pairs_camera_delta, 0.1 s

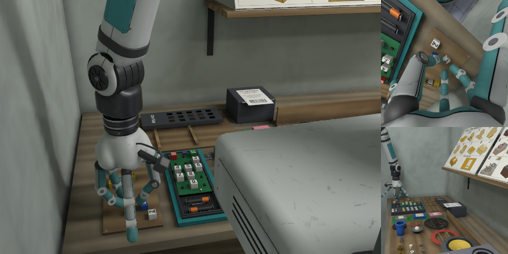R -118 134 666, 0 89 46, -99 -5 10, 23, tips 0 -20 146, 113 -37 129, 11 16 146, -11 16 147, -113 -37 129. Base. Camera 1289, 0 -89 -46

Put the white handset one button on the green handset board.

position x=-2 y=+8 z=+1 rotation rx=-0.5 ry=-2.0 rz=-1.1 grip=+1 thumb thumb_x=+0 thumb_y=+0 thumb_z=+0 index index_x=-1 index_y=+0 index_z=+0 middle middle_x=+0 middle_y=+0 middle_z=+0 ring ring_x=+0 ring_y=+0 ring_z=+0 little little_x=+0 little_y=+0 little_z=+0 | base forward=+0 left=+0 turn_left=+0.0
